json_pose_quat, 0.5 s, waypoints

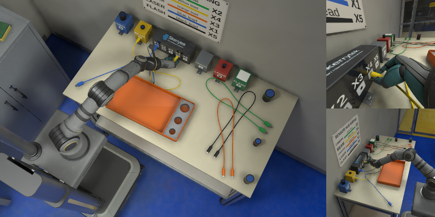R 686 -194 41, 76 0 -65, 1 -100 1, 1, tips 12 31 104, 13 52 105, 6 37 52. Base. Camera -44 -603 1619, 28 20 -94, 50 -87 -3
{"arm": {"position": [0.686, -0.194, 0.041], "rotation": [0.001, 0.907, 0.004, 0.420], "gripper": 0.001, "thumb": [0.012, 0.031, 0.104], "index": [0.013, 0.052, 0.105], "middle": [0.006, 0.037, 0.052]}, "base": [0.000, 0.000, 0.000]}

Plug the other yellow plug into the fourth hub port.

{"arm": {"position": [0.694, -0.192, 0.042], "rotation": [-0.002, 0.907, 0.008, 0.421], "gripper": 0.000, "thumb": [0.015, 0.056, 0.093], "index": [0.018, 0.026, 0.093]}}
